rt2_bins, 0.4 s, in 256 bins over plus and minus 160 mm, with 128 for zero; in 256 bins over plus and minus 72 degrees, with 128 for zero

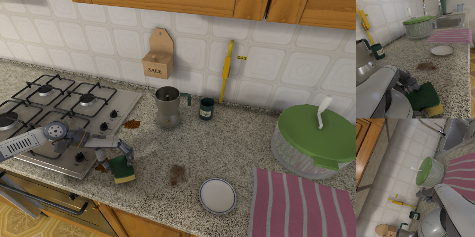R 515 -83 264, 12 98 17, 97 -8 -22, 96, tips 15 -12 123, 21 106 124, 4 106 125, -13 107 122, -28 104 102. L 368 338 60, 16 -47 -87, -98 3 -20, 44, tips 17 -16 125, 21 -74 126, 4 -76 126, -13 -72 122, -28 -72 109. Camera 373 -79 649, 32 63 -71, 89 -46 -1

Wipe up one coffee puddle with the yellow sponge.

0 128 128 128 128 128 128 0 128 128 128 128 128 128 128 128 128 128 128 128 128 128 128 127 148 127 128 128 156 180 128 128 128 128 128 128 128 128 128 128 128 128 128 128 128
